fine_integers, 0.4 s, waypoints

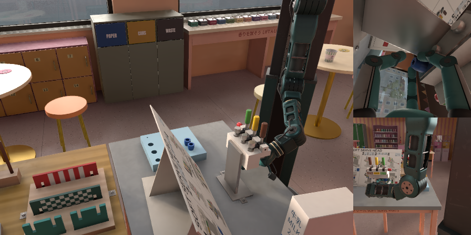R 485 -151 105, 59 -80 11, -7 9 99, 27, tips 0 -22 153, 18 10 152, -21 12 153. Base. Camera 1307 -59 750, -80 -31 -52, -36 93 0
48530,-15107,10530,14107,4556,5158,2749,0,-2220,15266,1753,1012,15203,-2053,1185,15314,0,0,0

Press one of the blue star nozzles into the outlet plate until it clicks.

46896,-13019,9058,14155,4801,5112,3119,0,-2154,15207,2100,1270,15328,-2112,1220,15238,-3,0,5
